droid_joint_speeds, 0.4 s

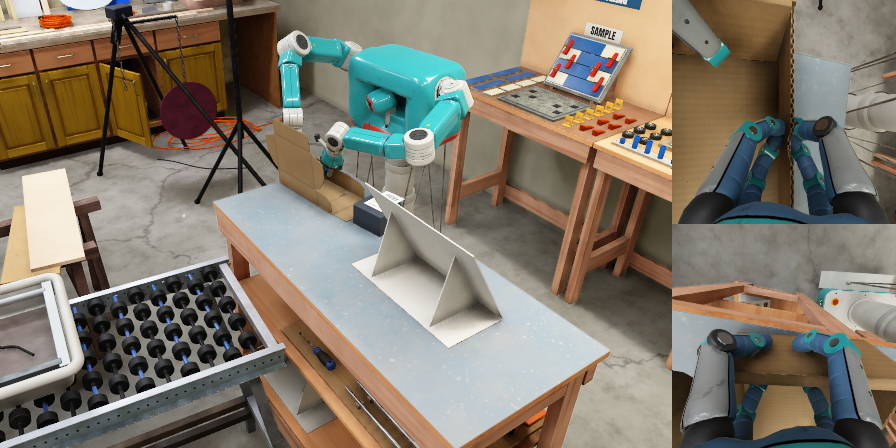R joints 114 23 -126 82 -52 51 99, 487 -88 34, 0 -6 -100, -75 66 -4, 35, tips 0 -24 120, 20 0 120, 0 24 119, -20 0 119. L joints 73 37 -72 98 -82 64 -62, 397 11 44, -19 -45 -87, -63 -63 46, 5, tips 0 10 122, 6 0 122, 0 -8 122, -9 0 122. Torso joints 443. Base. Camera 1669 1507 1067, -55 -63 -54, -75 66 0

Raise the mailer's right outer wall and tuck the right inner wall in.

[-0.01, -0.01, 0.00, -0.03, 0.00, 0.02, -0.01, 0.92, 0.000, 0.004, 0.005, -0.003, 0.000, 0.008, 0.000, -0.002, 0.003, 0.000, 0.000, 0.007, 0.00, 0.00, 0.00, 0.00, 0.00, 0.00, 0.00, 1.00, 0.000, 0.000, -0.003, 0.001, 0.003, 0.000, -0.002, 0.000, 0.000, -0.002, 0.003, -0.001, 0.000, 0.000, 0.000, 0.000]
